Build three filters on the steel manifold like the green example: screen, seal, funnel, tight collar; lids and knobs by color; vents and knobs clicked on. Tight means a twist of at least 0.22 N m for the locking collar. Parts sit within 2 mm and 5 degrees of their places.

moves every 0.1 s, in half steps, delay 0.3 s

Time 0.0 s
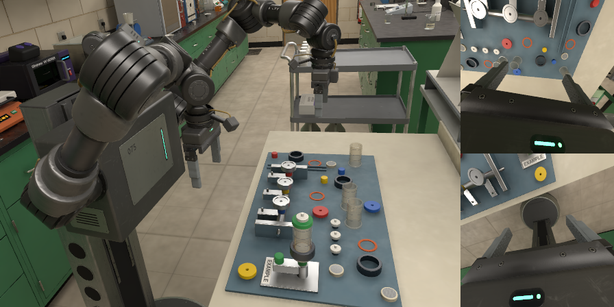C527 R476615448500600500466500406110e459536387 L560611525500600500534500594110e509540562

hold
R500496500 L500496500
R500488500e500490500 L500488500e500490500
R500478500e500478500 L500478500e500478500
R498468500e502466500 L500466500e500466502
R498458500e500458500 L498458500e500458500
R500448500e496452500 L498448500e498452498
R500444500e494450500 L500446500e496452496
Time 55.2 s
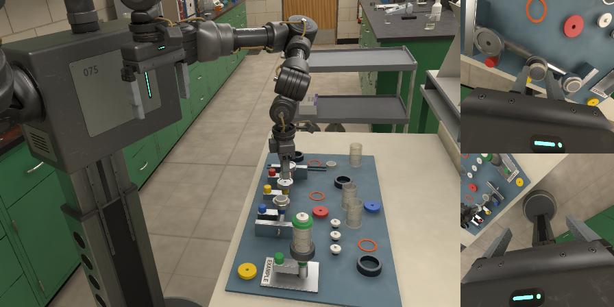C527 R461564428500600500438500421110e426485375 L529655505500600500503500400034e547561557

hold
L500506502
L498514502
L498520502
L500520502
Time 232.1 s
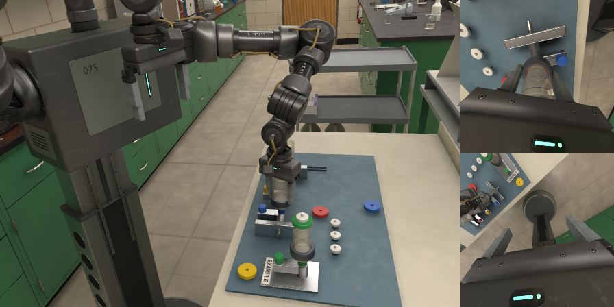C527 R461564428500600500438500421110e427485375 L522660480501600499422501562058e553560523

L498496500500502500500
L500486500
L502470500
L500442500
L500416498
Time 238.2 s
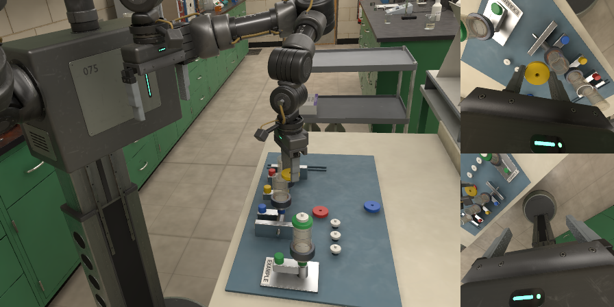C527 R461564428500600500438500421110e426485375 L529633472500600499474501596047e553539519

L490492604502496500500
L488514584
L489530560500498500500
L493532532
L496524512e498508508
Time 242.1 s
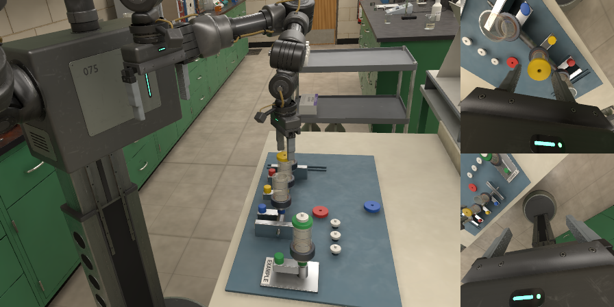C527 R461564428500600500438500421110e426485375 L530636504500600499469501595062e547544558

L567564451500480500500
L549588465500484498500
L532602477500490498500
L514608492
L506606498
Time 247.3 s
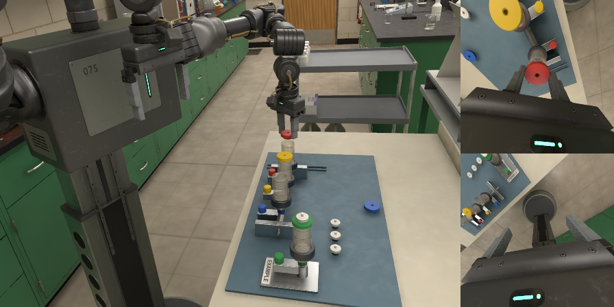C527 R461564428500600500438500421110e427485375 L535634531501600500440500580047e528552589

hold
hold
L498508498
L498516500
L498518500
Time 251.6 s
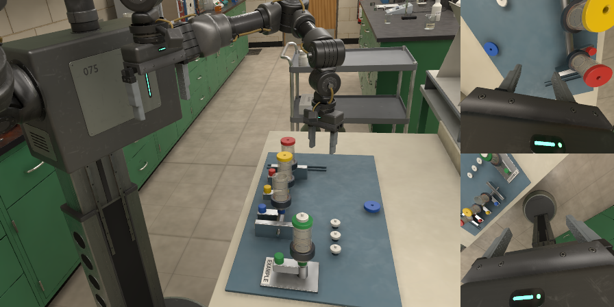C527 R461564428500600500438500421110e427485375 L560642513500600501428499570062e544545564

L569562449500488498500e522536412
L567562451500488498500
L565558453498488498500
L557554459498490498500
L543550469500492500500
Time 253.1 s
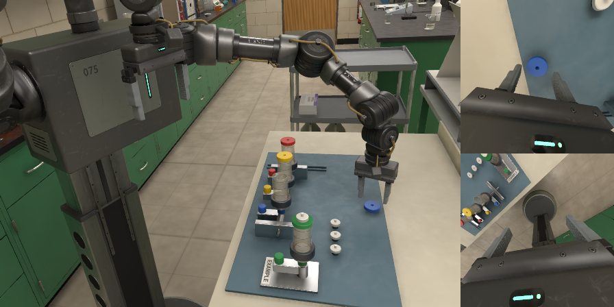C527 R461564428500600500438500421110e426485375 L593673490500600500416500555062e552568521

L498534500
L500528498
L500518500
hold
hold
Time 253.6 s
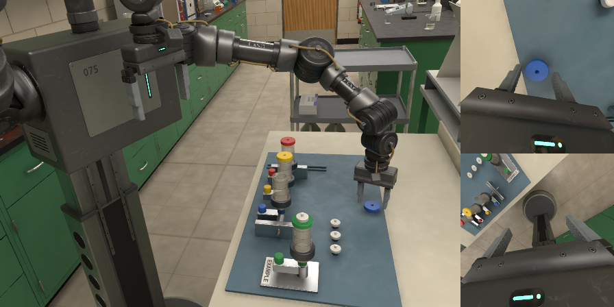C527 R461564428500600500438500421110e426485375 L593679490500600500416500555062e552572519

L500500500
hold
hold
L500500500500500500474
hold
hold
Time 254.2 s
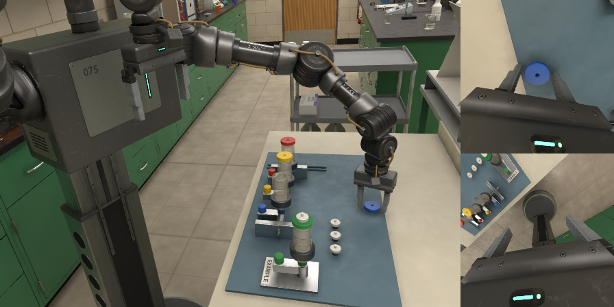C527 R461564428500600500438500421110e426485375 L593681490500600500416500555062e551574518

hold
hold
L498498500
L498486500
L496468500
L482442498
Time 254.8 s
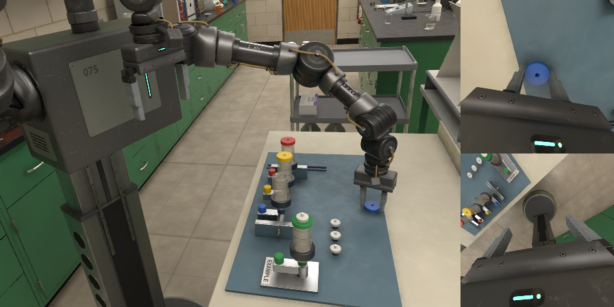C527 R461564428500600500438500421110e426485375 L593681490500600500416500555046e551574518

L464422495
L442416491
L424422490
L412430488
L406438486
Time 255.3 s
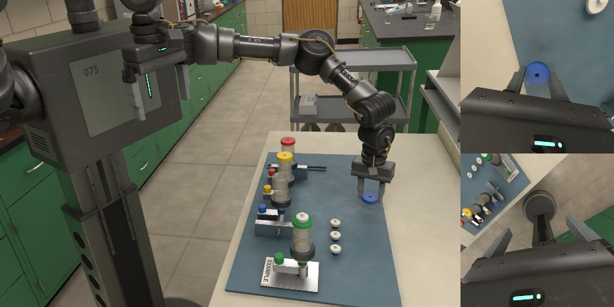C527 R462564428500600500438500421110e426485375 L589671490501600500416501555046e553565525

L402442486
L402446486
L400446486
L400444486
L402444486e500468486
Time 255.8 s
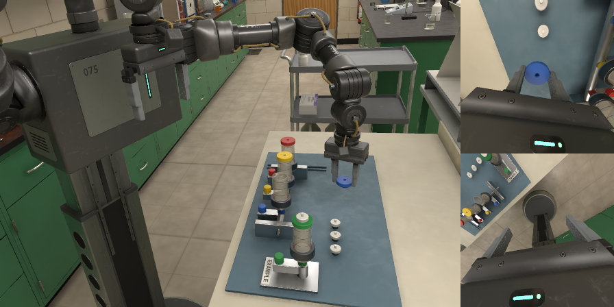C527 R461564428500600500438500421110e426485375 L567653486501600500416501555046e553553538

L400446486e502464476
L402450486e501454464
L406456486e499450450
L418472488e501464452
L432486489
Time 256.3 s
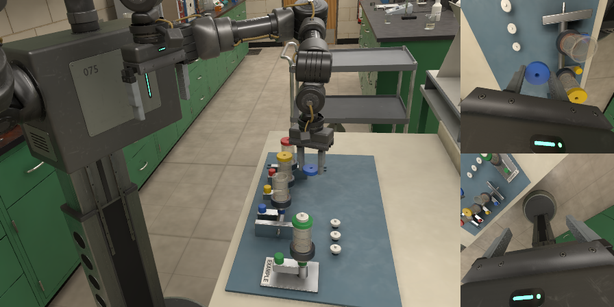C527 R461564428500600500438500421110e426485375 L542639483501600500416501555046e552546537

L456504495
L478514498
hold
hold
L500500500
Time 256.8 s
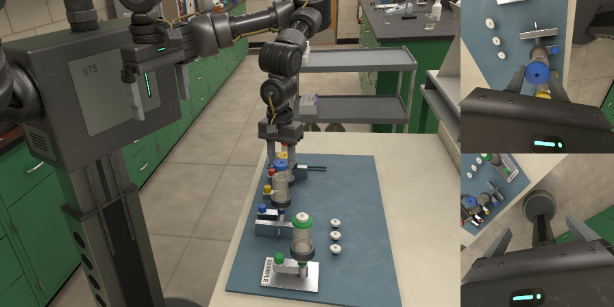C527 R461564428500600500438500421110e427485375 L523633480501600500416501555046e553539526

hold
hold
hold
hold
L502508500
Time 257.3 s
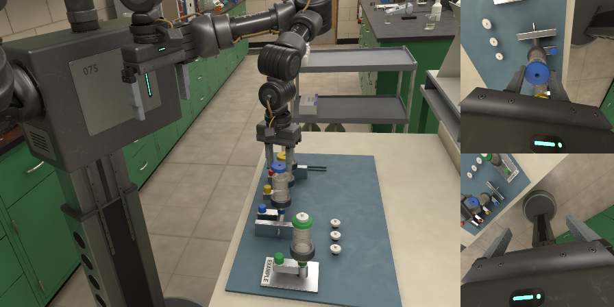C527 R461564428500600500438500421110e427485375 L522634480500600500416500555046e553540526

L502516498
L500520500
L500518500
L500516500
L500512498
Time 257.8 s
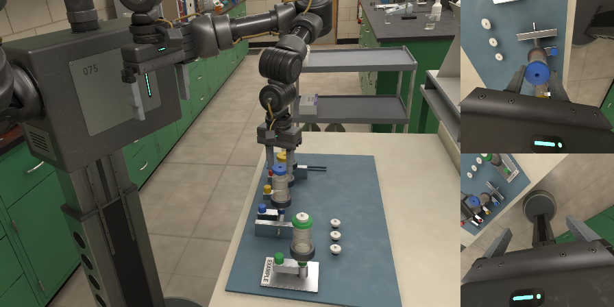C527 R461564428500600500438500421110e427485375 L523636480500600500416500555046e553541525

L500512500
L500514500
hold
hold
L502500500
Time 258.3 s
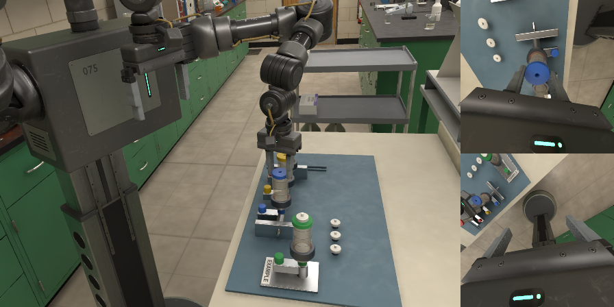C527 R461564428500600500438500421110e427485375 L522640480500600500416500555046e553544525

hold
hold
hold
L500500500
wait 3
L500500500500500500512
L500502500
L500504498
hold
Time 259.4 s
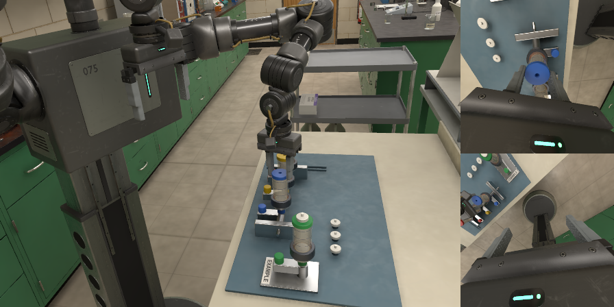C527 R461564428500600500438500421110e427485375 L522640480500600500416500555046e553545525

L500500500
L500486500
L502472498
L514452484
L527446469
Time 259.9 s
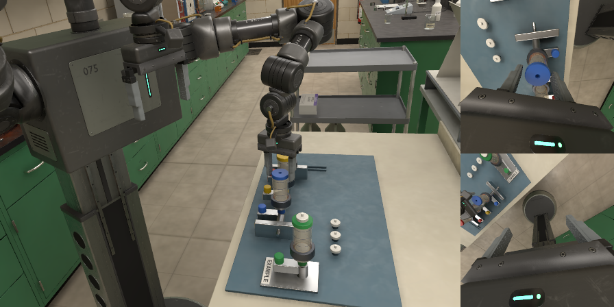C527 R461564428500600500438500421110e427485375 L523641480500600500416500555058e553545525

L549468447
L563502431
L569528425e499514444
L569540425
L567550429
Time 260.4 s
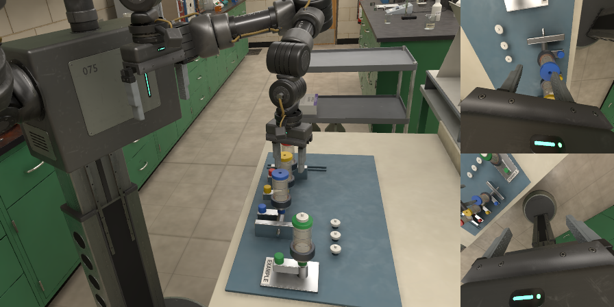C527 R461564428500600500438500421110e427485375 L530631472500600500416500555058e553538524

L561558435
L553568443
L547580449
L535590461
L525592473
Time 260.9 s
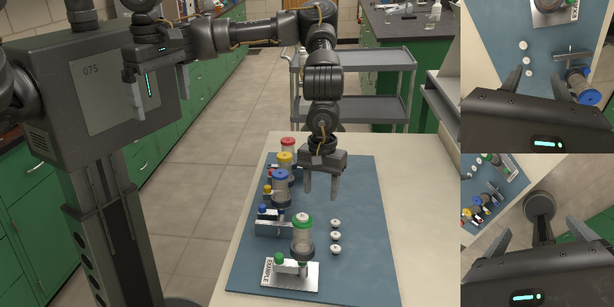C527 R461564428500600500438500421110e427485375 L547643454499600500416499555058e552545509

L516582486
L508568492
L502548498
L500528500
L500512500
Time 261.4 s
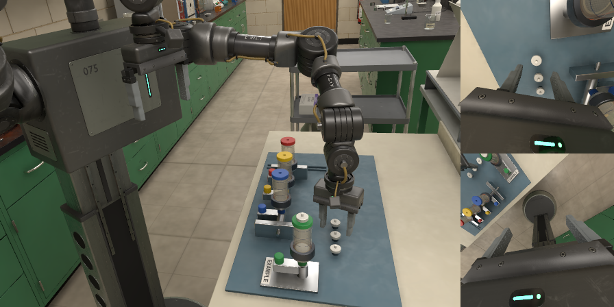C527 R462564428500600500438500421110e427485375 L554665446499600500416499555058e550560497

hold
hold
hold
L500512500500500498484
L500526500
L498540500500500500500
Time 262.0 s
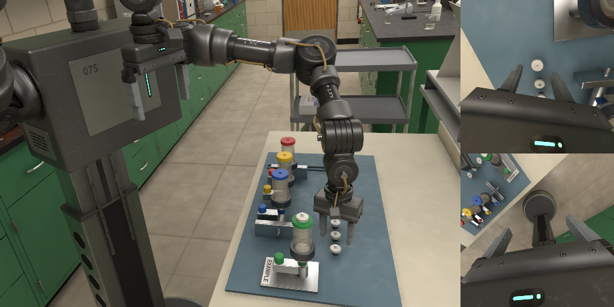C527 R461564428500600500438500421110e427485375 L554670446500600500416500555058e548565495

L500540500
L500532500
L500520500
hold
hold
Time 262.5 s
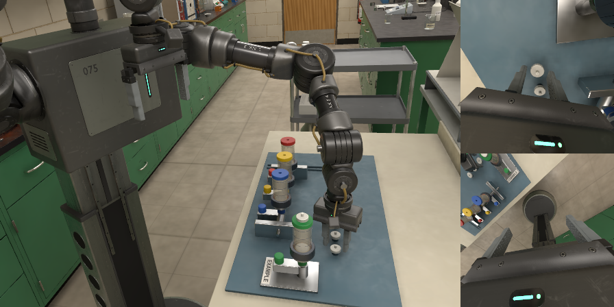C527 R461564428500600500438500421110e427485375 L554678446500600500416500555042e547570494

hold
L500500500500500500474
hold
hold
hold
hold
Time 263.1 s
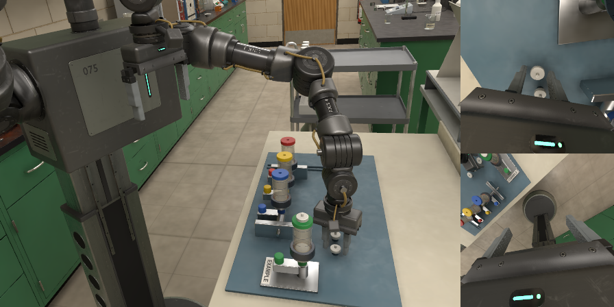C527 R461564428500600500438500421110e427485375 L554680446500600500416500555042e547572493

L500498500
L500486500
L498468500
L498440502
L492418506e516440522
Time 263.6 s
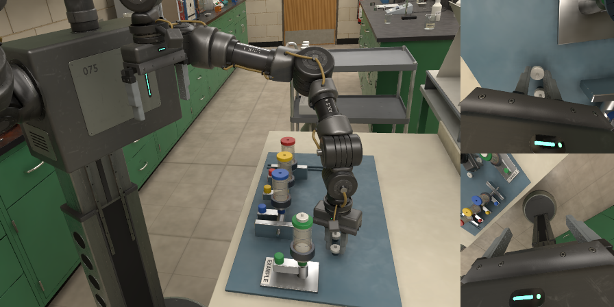C527 R461564428500600500438500421110e427485375 L554679446500600500416500555026e547572493

L478410524e519430538
L463412541
L453418553
L447424559
L445426561
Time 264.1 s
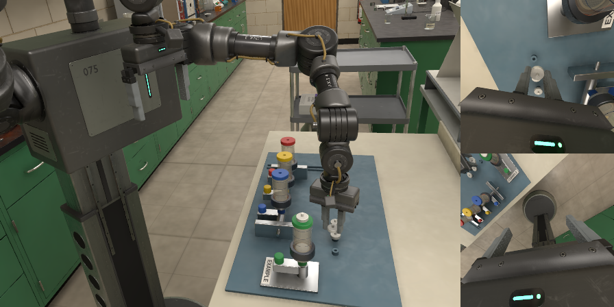C527 R461564428500600500438500421110e426485375 L551662449501600500416501555026e550560498

L445424559
L445426559
L443428559
L443434561e497452548
L445446561e495454542
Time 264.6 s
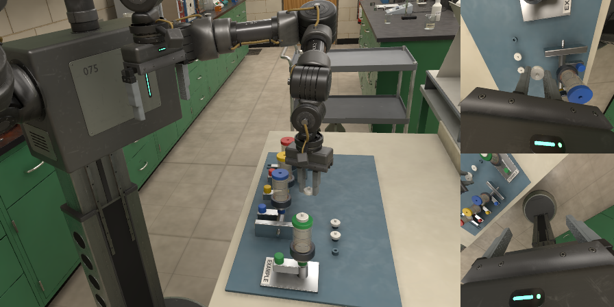C527 R461564428500600500438500421110e427485375 L538641463501600499416501555026e553546514

L451474553e497478528
L463502541
L478518522
L492520508
L498514502
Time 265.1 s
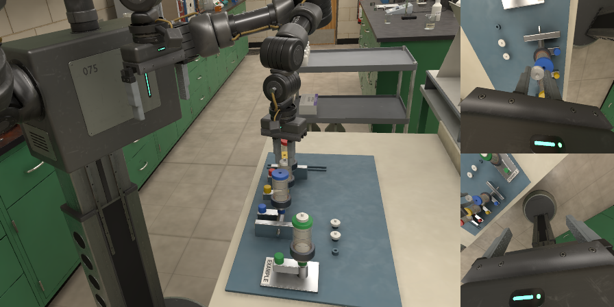C527 R461564428500600500438500421110e427485375 L524629478501600500416501555026e552536526

hold
L498500500
hold
hold
hold
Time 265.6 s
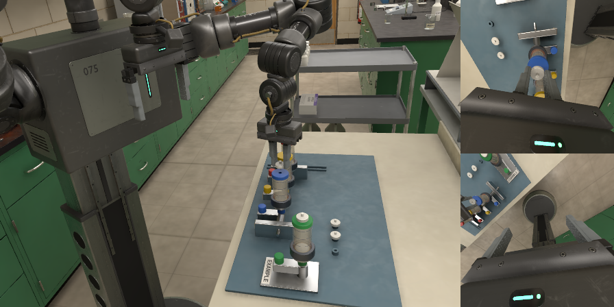C527 R461564428500600500438500421110e427485375 L523632480500600500416500555026e553539526

L500510500
L498518502
L498520502
L498516500
L498514500
L500512500
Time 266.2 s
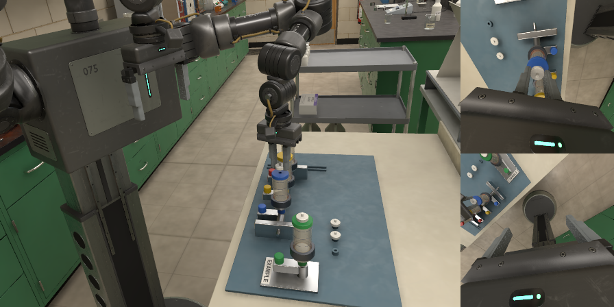C527 R461564428500600500438500421110e427485375 L522634480500600500416500555026e553540526

L500510500
L500510500
L500514500
L500516500
hold
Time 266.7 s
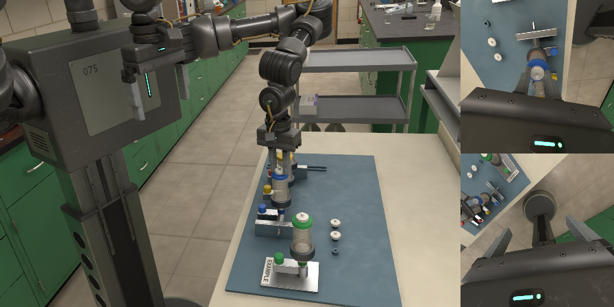C527 R461564428500600500438500421110e427485375 L522637480500600500416500555026e553543525

hold
L500508500
L500502500
L500500500
hold
hold
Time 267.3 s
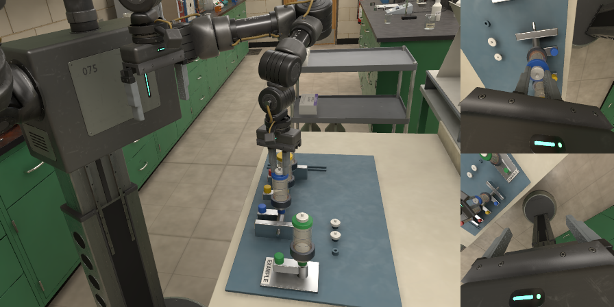C527 R461564428500600500438500421110e427485375 L522637480500600500416500555026e553543525

L500500500500500500516
hold
hold
L500498500
L500488500
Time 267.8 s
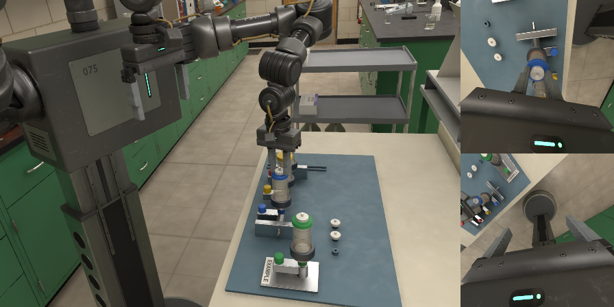C527 R461564428500600500438500421110e426485375 L522637480500600500416500555037e553543525

L502472498
L512452492
L528446483
L549476469e496474498
L567516459
